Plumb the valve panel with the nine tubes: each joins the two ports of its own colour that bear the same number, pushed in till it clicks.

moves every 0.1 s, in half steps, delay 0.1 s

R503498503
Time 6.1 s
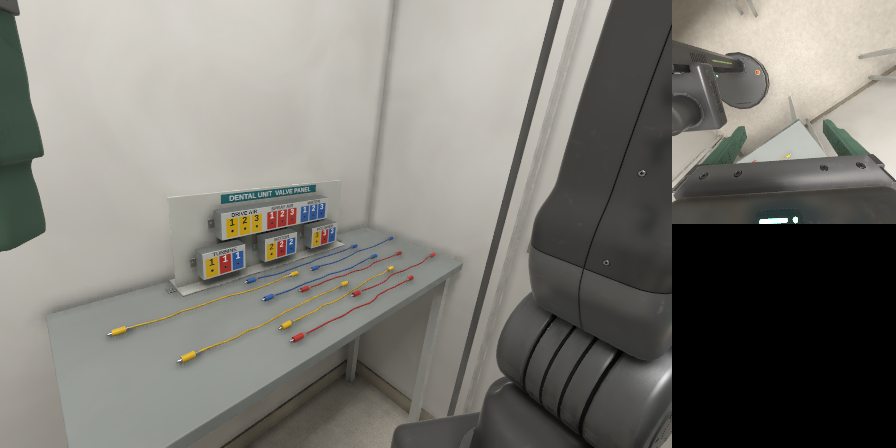C518 R456512271500600500402500479110e544442298

B504498500
B514492500
B526484500
R504498511 B537477500
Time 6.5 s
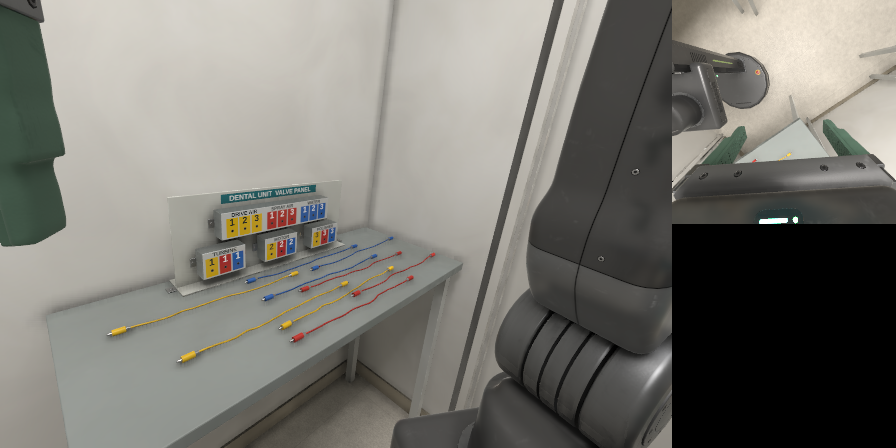C518 R458512277500600501402500479110e547442304

B545472500
B549471500
B547472500
B542475500
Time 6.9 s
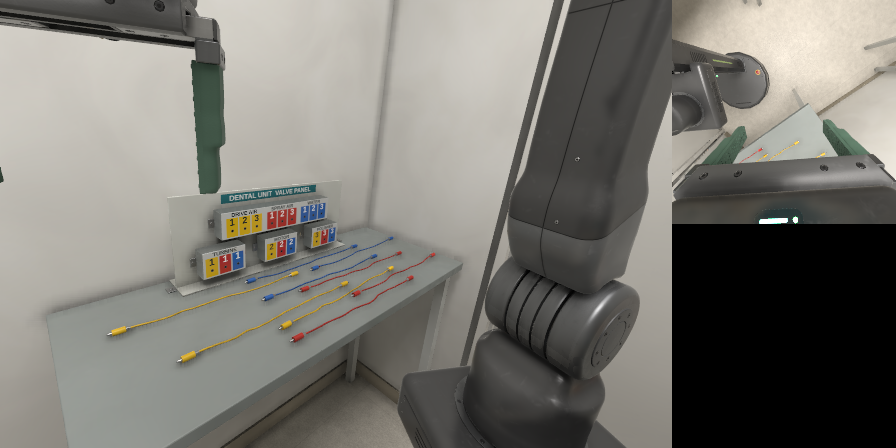C518 R466511301500600500402500479110e554442327

B533480500
B521487500
B508495500
hold
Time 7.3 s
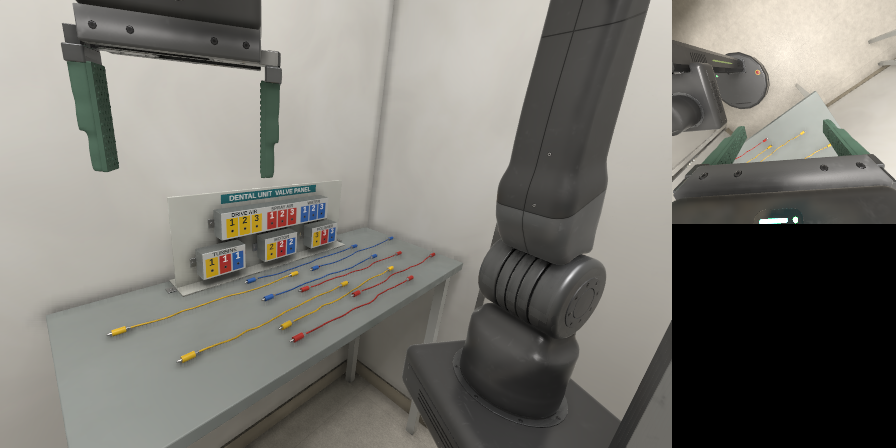C518 R470511313500600500402500479110e558442338

hold
hold
hold
hold
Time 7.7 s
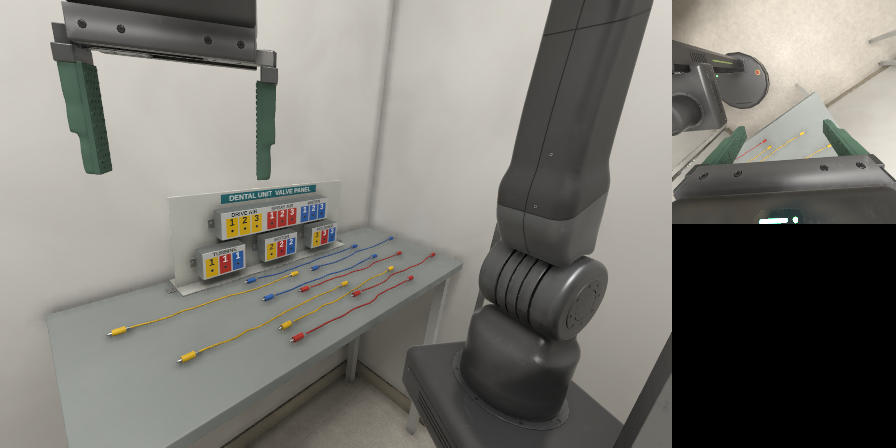C518 R469512311500600500402500479110e558442337

hold
hold
hold
R503504503e500506500
R503516503e500518500
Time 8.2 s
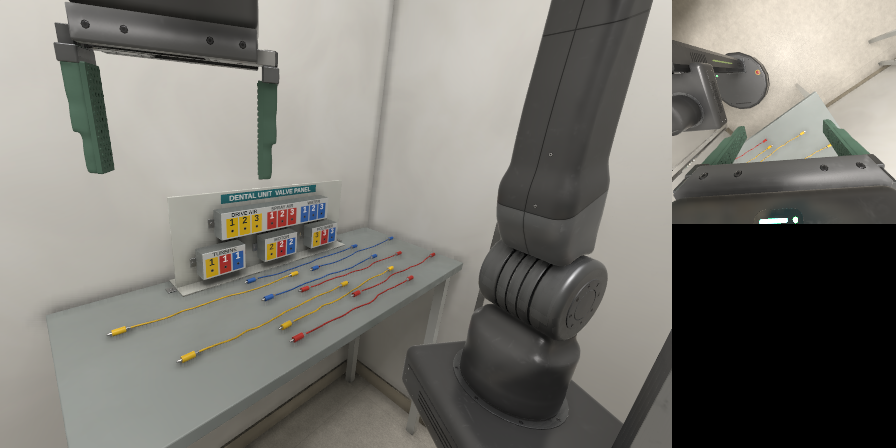C518 R469512311500600500402500479110e558442338

R502528501e500530500
R502538501e498538499
R503546503e500542500
R503552503e500542500
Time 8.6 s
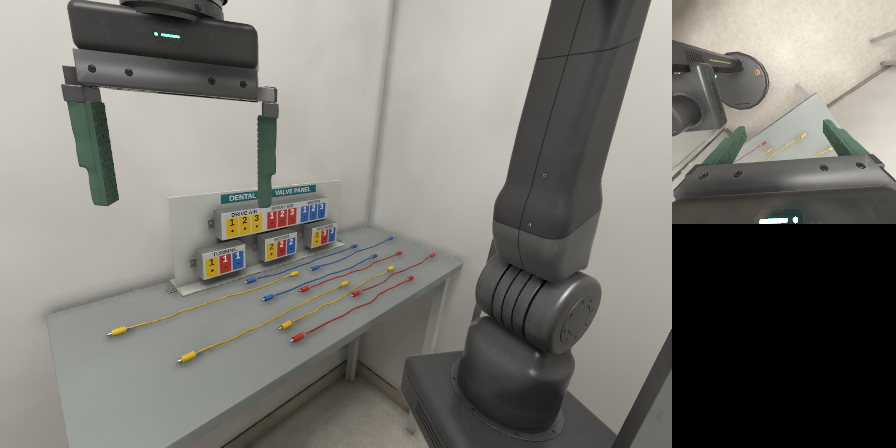C518 R469521311500600500402500479110e558450338

R502546504e498542499
R500540503e498542499
R502538501e500542500
R503540503e500542500
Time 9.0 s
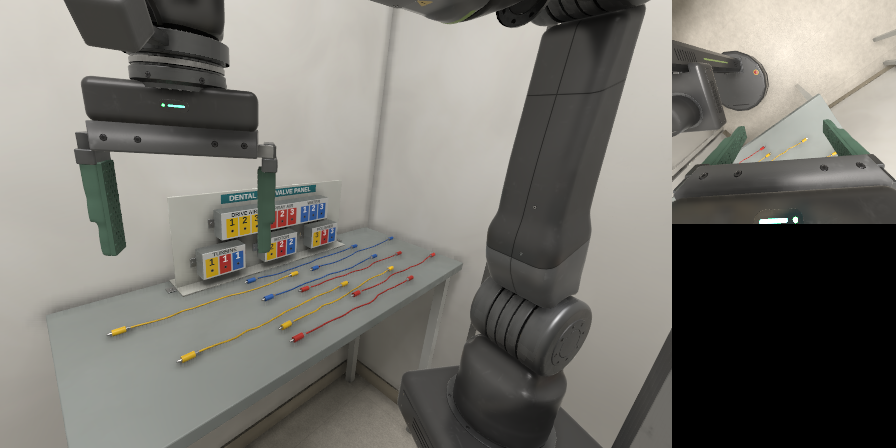C518 R469531311500600500402500479110e557459337

R503540503e500542500
R503540503e500542500
R502540501e500542500
R502540501e500542500
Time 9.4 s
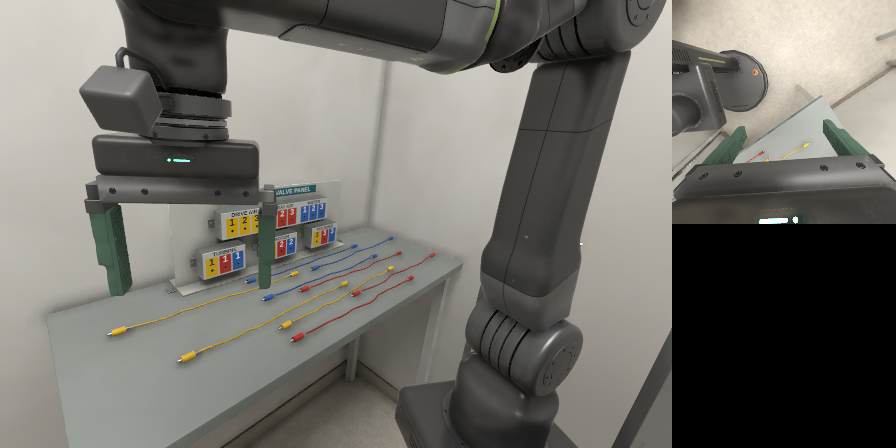C518 R469540311500600500402500479110e557468338

R502540501e500542500
R503540503e500542500
R503540503e500542500
R500540503e500542500
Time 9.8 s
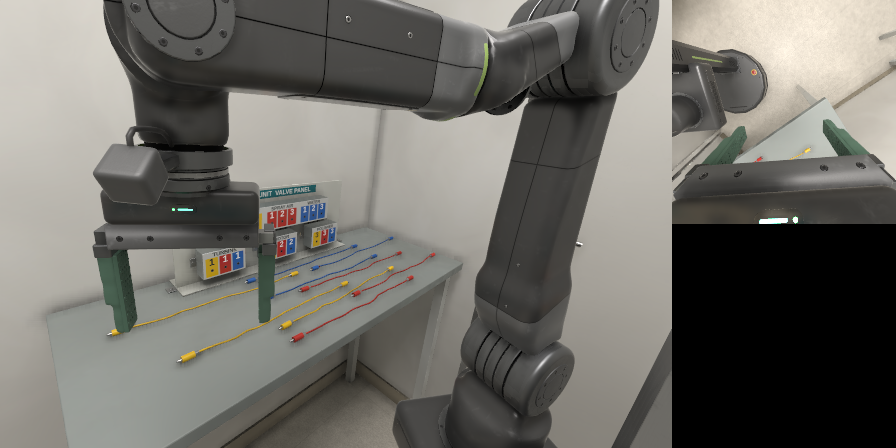C518 R470549311500600500402500479110e558478338

R500538503e500542500
R502530501e500542500
R503518503e502530501
R502508501e500514500
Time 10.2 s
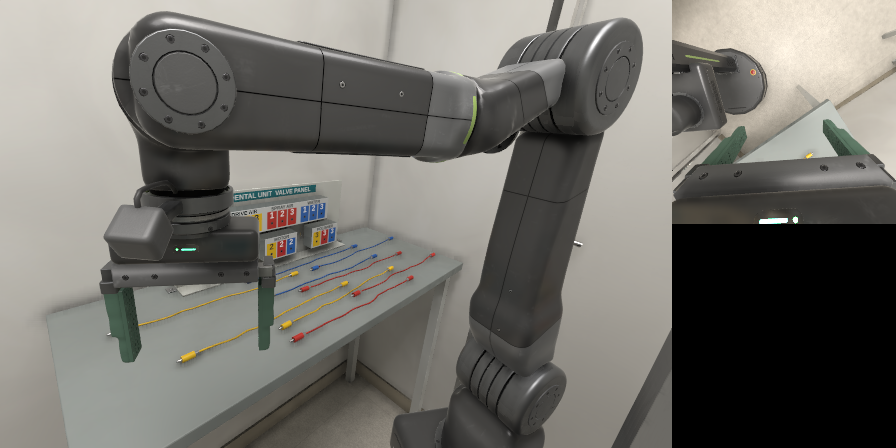C518 R470556311500600500402500479110e558486338

hold
R502500501
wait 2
R504504517502496501465
R507510535502490501460
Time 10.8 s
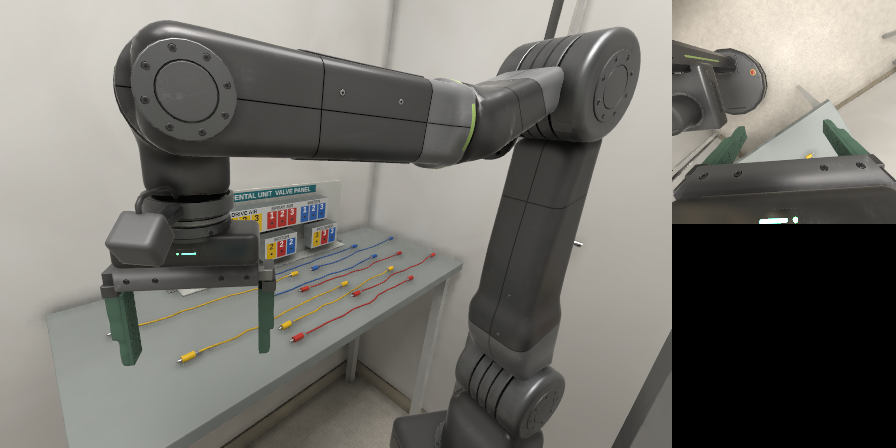C518 R469556312500600500402500478110e558486338

R512516560504482501460
R515520581506476502460
R518524594506472502460
R518526596507470504460
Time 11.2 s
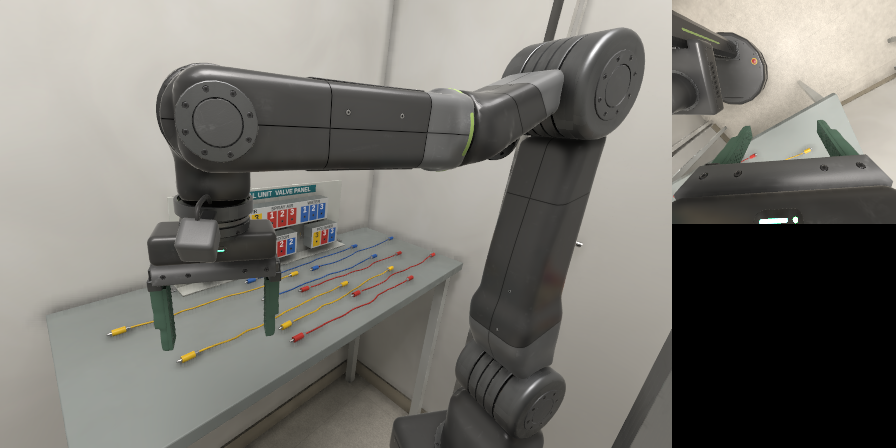C518 R472560326498600503407500464072e563485342

R518526596507470504460
R520526598507470504460
R518526599507470504474
R517526598508470506500
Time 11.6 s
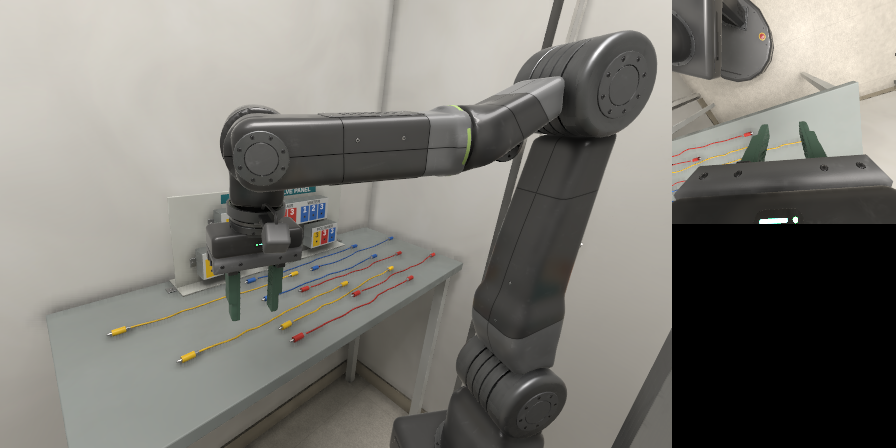C518 R476566347495600507418500443027e569485345

R517526598508470506500
R520526598506468505500
R518526596506468505500
R517526598506470505500
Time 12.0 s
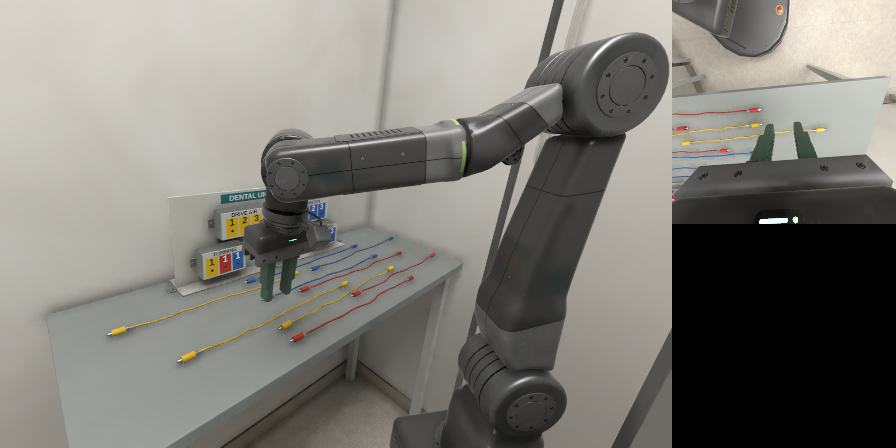C518 R480572368488599510433499425027e573484347

R517526598505470507500
R517526598505470507500
R517526598506470508500
R517526598505470507500
